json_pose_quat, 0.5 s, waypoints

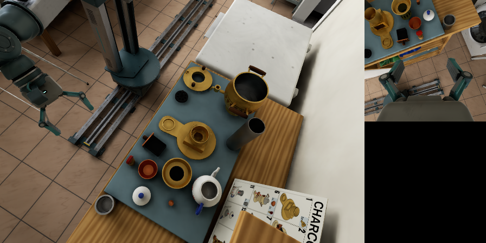R 428 -765 205, 62 -11 -78, -30 -95 -10, 96. Camera 746 -832 718, -10 39 -91, 88 47 11
{"arm": {"position": [0.428, -0.765, 0.205], "rotation": [0.005, 0.930, -0.158, 0.332], "gripper": 0.096}}

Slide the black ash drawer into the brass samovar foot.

{"arm": {"position": [0.542, -0.664, 0.168], "rotation": [0.033, 0.881, -0.062, 0.467]}}
